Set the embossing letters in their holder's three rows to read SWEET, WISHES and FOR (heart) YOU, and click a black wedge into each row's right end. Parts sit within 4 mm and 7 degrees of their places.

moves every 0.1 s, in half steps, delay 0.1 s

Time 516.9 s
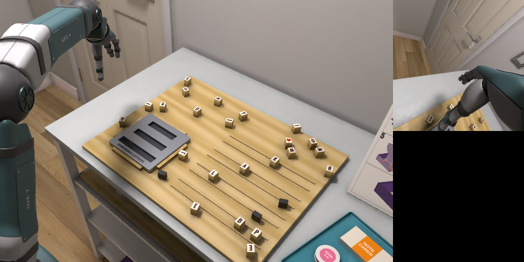C543 R432652483499600500515500599096t515488623i521606624m504606625e420591366

hold
R511500490500502500500
R527500474500506500500
R551498453500510500500
R571498435500516500500
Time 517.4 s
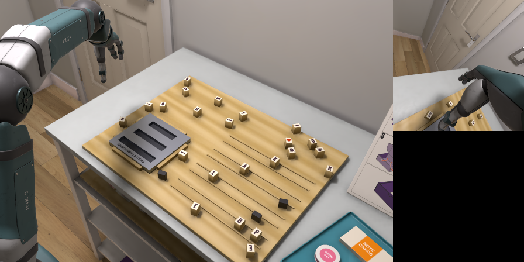C543 R438652477499600500519500598096t515488623i521606624m504606625e421589362

R587498419500520500500
R596498410500522500500
R603498407498524499500
R607498405498526499500
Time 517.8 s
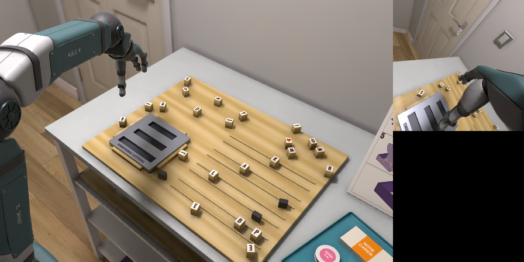C543 R457652459499600501535500594096t515488623i521606624m504606625e422584348

R607498405498526499500
R605498404498528499500
R608498403498530499500
R608498403498530499500
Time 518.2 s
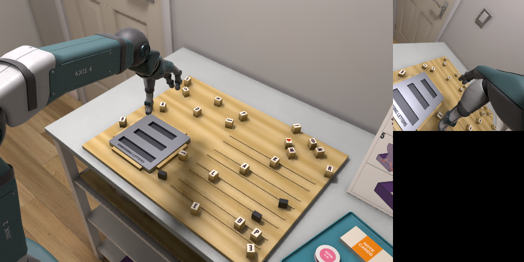C543 R479651439499600501553500585096t515488623i521606624m504606625e421582338

R595498412498526499500
R578498430498520499500
R557500450498514499500
R537500468498510499500
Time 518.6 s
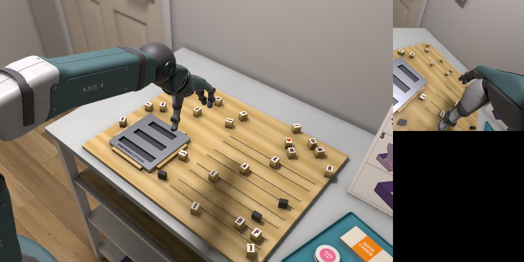C543 R494651425500600500566500575096t515488623i521606624m504606625e421582335

R520498482
R510498492
hold
hold
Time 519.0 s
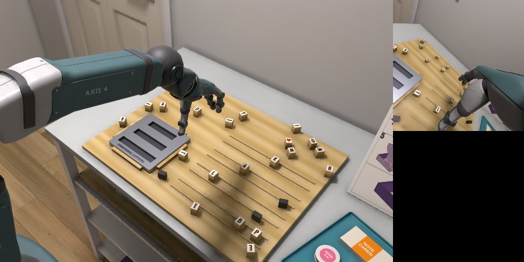C543 R497651422500600500568500574096t515488623i521606624m504606625e421582335

hold
B500500504
B500500514
B500500528
R499500502 B500500541
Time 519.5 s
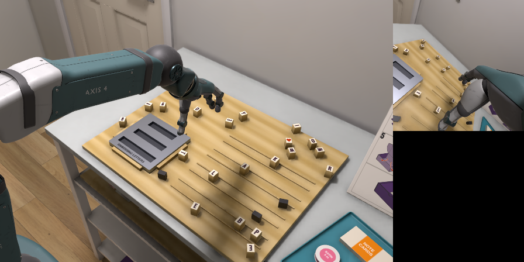C543 R494651425500600500566500575096t515488623i521606624m504606625e421582335

R499500502 B500500553
R497500501 B500500562
B500500569
B500500573
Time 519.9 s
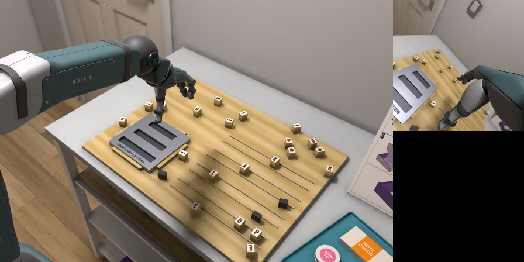C543 R475651438500600500552500585096t515488623i521606624m504606625e417582338

B500500575
B500500574
B500500570
B500500565
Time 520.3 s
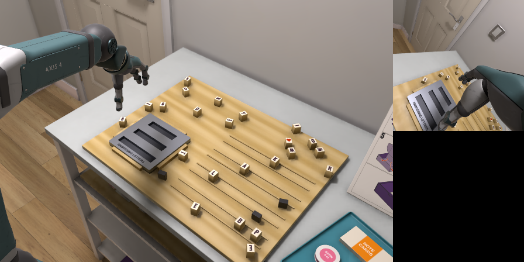C543 R446651451500600500532500595096t515488623i521606624m504606625e412582340

B500500557
B500500546
B500500533
R501500502 B500500519
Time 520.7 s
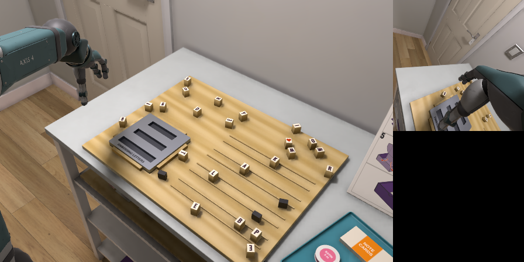C543 R424651456500600500516500599096t515488623i521606624m504606625e409582341

B500500506
R502500499 B502500491
B506500477
R503500501 B510500463
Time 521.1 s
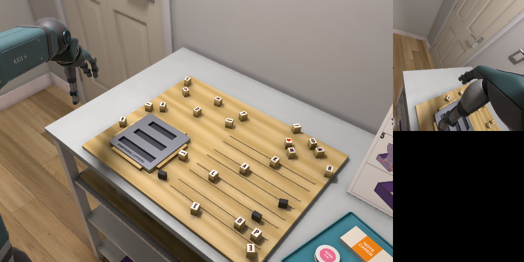C543 R424651456500600500516500599096t515488623i521606624m504606625e409582342

B513499451
B516499440
B518499433
R503502501 B519499429
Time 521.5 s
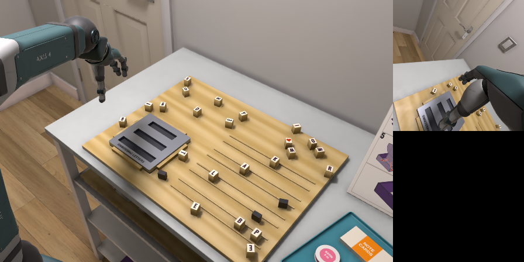C543 R447651457500600500531500595096t515488623i521606624m504606625e415582347

B519499426
R502500499 B519499425
B519499428
B518499433
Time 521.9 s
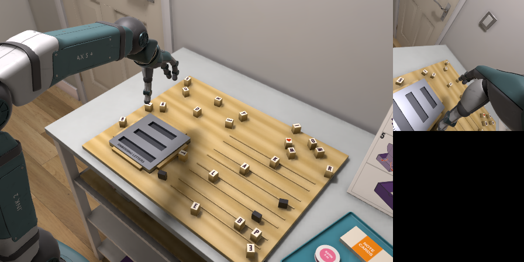C543 R479651453500600500551500586096t515488623i521606624m504606625e424582352

B515499442
B512499452
R498498499 B509499466
B506500479
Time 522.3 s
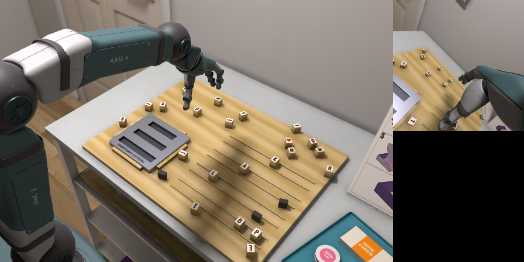C543 R502651445500600500565500576096t515488623i521606624m504606625e430582355

R499500502
R497500501
hold
hold
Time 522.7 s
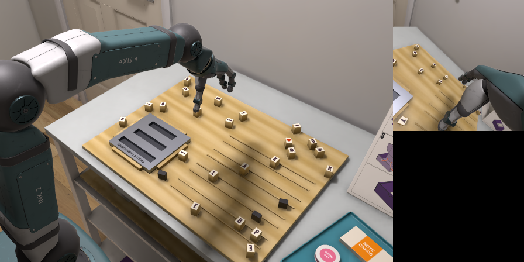C543 R505651443500600500567500575096t515488623i521606624m504606625e430582355

hold
E503502
E520511
E545525
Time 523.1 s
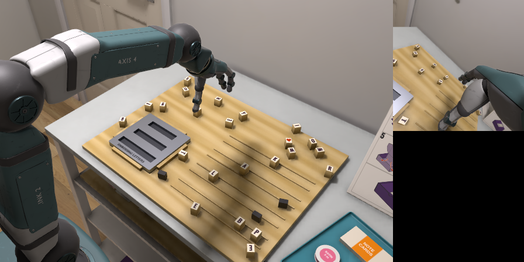C543 R505651443500600500567500575096t515488623i521606624m504606625e430582355

E563535
E562534
hold
hold
